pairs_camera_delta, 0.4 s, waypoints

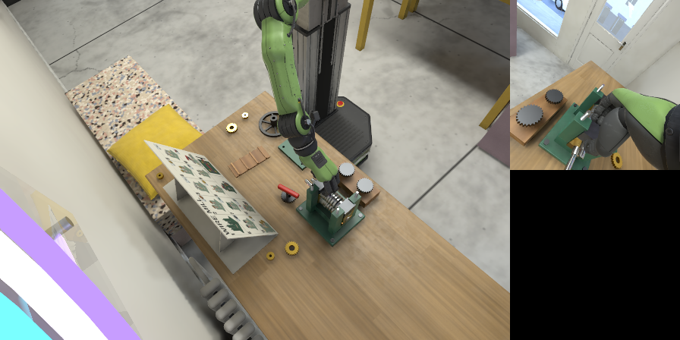R 203 32 1013, 10 50 86, 68 60 -43, 39, tips 15 20 124, 21 74 125, 4 73 125, -13 75 122. Base. Camera 1071, -11 -49 -86

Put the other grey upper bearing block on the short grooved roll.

position x=-1 y=-2 z=-4 rotation rx=-0.3 ry=+0.3 rz=+0.2 grip=+3 thumb thumb_x=+0 thumb_y=-1 thumb_z=+0 index index_x=+0 index_y=+0 index_z=+0 middle middle_x=-1 middle_y=+4 middle_z=+1 ring ring_x=+0 ring_y=-1 ring_z=+0 | base forward=+0 left=+0 turn_left=+0.0
